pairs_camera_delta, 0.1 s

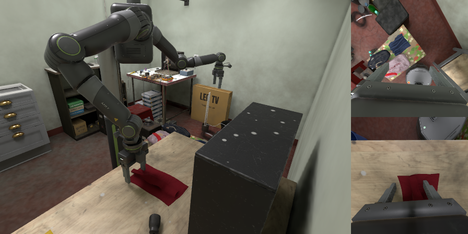R -155 219 709, -2 90 44, 55 -36 76, 73. L 326 -255 1437, -3 90 44, 13 44 -89, 110. Camera 534, 3 -90 -44

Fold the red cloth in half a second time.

R: position x=+1 y=-17 z=-11 rotation rx=+0.3 ry=-6.5 rz=-3.0 grip=+11 | L: position x=+0 y=+0 z=+0 rotation rx=-0.1 ry=+0.0 rz=-0.1
